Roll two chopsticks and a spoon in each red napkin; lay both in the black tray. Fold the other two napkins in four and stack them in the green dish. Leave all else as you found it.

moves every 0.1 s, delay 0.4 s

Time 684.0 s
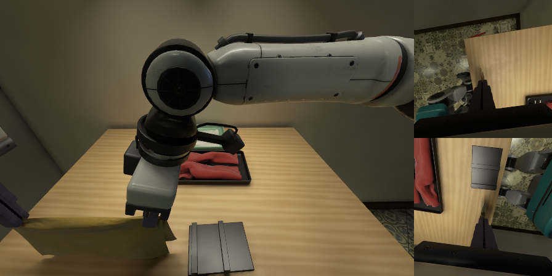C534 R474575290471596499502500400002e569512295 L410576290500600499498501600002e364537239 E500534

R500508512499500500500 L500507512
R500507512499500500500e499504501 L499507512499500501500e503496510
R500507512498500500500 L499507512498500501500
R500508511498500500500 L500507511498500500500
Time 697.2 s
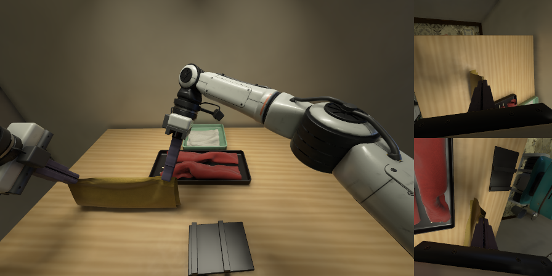C534 R473586324471586457502456410002e545534299 L409586324499590543498457590002e364540238 E500534

R500506493504500500500 L500507494498500500500
R501506493504500500500 L500507493497500500500
R501507494504500500500 L500507493497500500500
R500506493504500500500 L500507492498500500500
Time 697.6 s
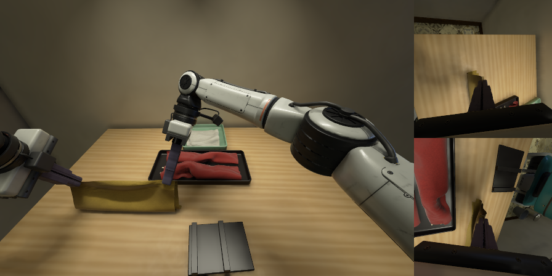C534 R472589323472587460502458409002e546535300 L409590324499590543498457590002e364540237 E500534

R500506493504500500500e510496501 L500507492498500500500
R500506494504500500500 L500507493498500500500
R500504495 L500505495
R501503497501500500500 L500503497499500500500
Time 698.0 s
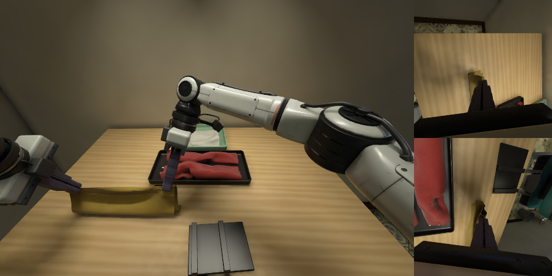C534 R472593320472590466502465406002e554536301 L409593321499592539498461592002e363541236 E500534

hold
hold
hold
R500501497501500500500 L500501498
